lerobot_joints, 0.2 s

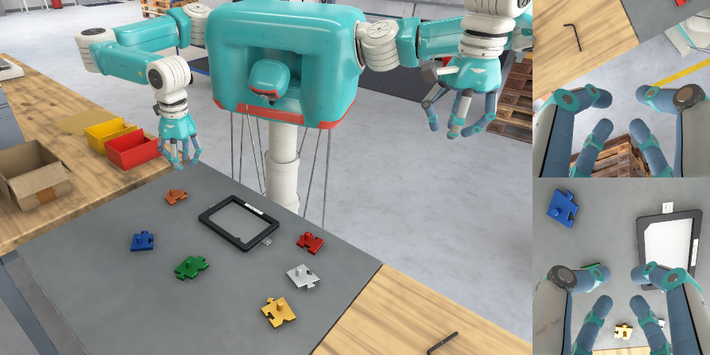R joints 79 38 -71 103 87 -91 -31, 415 -95 237, -1 -1 -100, -36 93 0, 30, tips 0 -22 123, 21 0 123, 0 21 123, -21 0 123. L joints 60 101 -38 110 -70 104 -60, 350 459 414, 0 0 -100, 0 -100 0, 33, tips 0 27 122, 20 0 121, 0 -20 121, -20 0 121. Torso joints 598. Base. Camera 976 395 680, -75 -35 -57, -43 90 0
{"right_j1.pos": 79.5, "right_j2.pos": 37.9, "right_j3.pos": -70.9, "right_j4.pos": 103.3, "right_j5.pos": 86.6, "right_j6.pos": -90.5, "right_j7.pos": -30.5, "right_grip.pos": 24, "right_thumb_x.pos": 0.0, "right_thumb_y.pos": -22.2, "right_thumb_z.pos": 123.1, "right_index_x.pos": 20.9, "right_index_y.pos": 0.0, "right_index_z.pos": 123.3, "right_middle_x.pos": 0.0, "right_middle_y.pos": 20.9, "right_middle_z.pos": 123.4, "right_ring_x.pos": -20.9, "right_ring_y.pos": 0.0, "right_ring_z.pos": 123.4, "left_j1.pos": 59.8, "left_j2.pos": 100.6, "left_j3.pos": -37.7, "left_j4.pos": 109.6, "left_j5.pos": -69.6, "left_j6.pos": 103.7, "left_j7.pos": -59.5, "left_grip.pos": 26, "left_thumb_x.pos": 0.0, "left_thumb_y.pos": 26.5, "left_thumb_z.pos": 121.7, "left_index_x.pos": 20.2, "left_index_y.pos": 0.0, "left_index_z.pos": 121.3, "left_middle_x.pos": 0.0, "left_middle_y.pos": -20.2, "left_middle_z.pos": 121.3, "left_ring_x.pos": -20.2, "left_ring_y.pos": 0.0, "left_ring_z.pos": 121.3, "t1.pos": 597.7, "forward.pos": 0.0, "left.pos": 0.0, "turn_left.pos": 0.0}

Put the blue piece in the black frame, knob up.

{"right_j1.pos": 77.0, "right_j2.pos": 39.2, "right_j3.pos": -72.2, "right_j4.pos": 100.7, "right_j5.pos": 84.2, "right_j6.pos": -88.4, "right_j7.pos": -37.5, "right_grip.pos": 19, "right_thumb_x.pos": 0.0, "right_thumb_y.pos": -18.6, "right_thumb_z.pos": 121.5, "right_index_x.pos": 15.2, "right_index_y.pos": 0.0, "right_index_z.pos": 121.4, "right_middle_x.pos": 0.0, "right_middle_y.pos": 15.2, "right_middle_z.pos": 121.4, "right_ring_x.pos": -15.2, "right_ring_y.pos": 0.0, "right_ring_z.pos": 121.4, "left_j1.pos": 59.8, "left_j2.pos": 100.5, "left_j3.pos": -37.7, "left_j4.pos": 109.6, "left_j5.pos": -69.7, "left_j6.pos": 103.8, "left_j7.pos": -59.5, "left_grip.pos": 15, "left_thumb_x.pos": 0.0, "left_thumb_y.pos": 16.8, "left_thumb_z.pos": 119.0, "left_index_x.pos": 9.2, "left_index_y.pos": 0.0, "left_index_z.pos": 116.6, "left_middle_x.pos": 0.0, "left_middle_y.pos": -9.2, "left_middle_z.pos": 116.7, "left_ring_x.pos": -9.2, "left_ring_y.pos": 0.0, "left_ring_z.pos": 116.7, "t1.pos": 597.7, "forward.pos": 0.1, "left.pos": 0.0, "turn_left.pos": 0.0}
